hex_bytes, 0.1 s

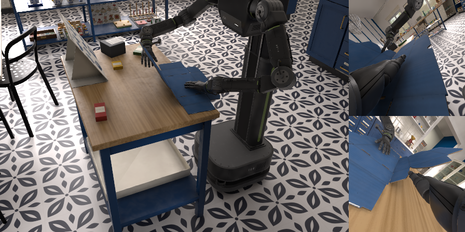R -133 852 1657, 4 95 -30, 10 -30 -95, 24, tips 45 88 63, 23 120 81, 4 129 85, -15 122 82, -34 103 72. L 133 905 1440, -14 94 30, 66 32 -68, 24, tips 46 -87 63, 22 -120 83, 2 -129 85, -16 -122 81, -33 -103 72. Base. Camera 1651, 0 59 81, 100 0 0

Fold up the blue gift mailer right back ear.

7F67E9800800800800B05800800800800800800800800800800800800800800800800800800800800800E128008008007FC80C80D800800800800800800800800800800800800
